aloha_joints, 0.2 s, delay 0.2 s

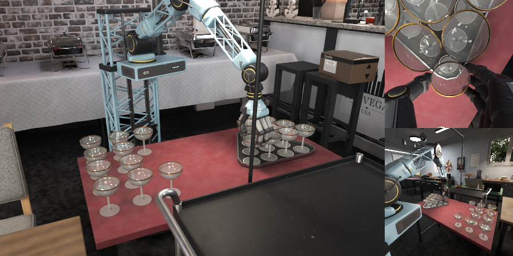R joints 6 56 10 79 -12 44 12, 865 12 118, 3 0 -100, 100 -5 3, 80, tips 0 -49 176, 30 44 179, 0 54 178, -30 46 178. Torso joints 550. Base. Camera 1633 -997 689, -70 61 -39, 66 75 -1
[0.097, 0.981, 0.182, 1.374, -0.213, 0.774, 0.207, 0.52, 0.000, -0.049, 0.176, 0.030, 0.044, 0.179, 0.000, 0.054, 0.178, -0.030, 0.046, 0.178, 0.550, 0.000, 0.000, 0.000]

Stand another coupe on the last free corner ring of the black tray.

[0.098, 0.984, 0.182, 1.373, -0.213, 0.773, 0.206, 0.65, 0.000, -0.061, 0.176, 0.030, 0.054, 0.179, 0.000, 0.064, 0.179, -0.030, 0.056, 0.178, 0.550, 0.000, 0.000, 0.000]
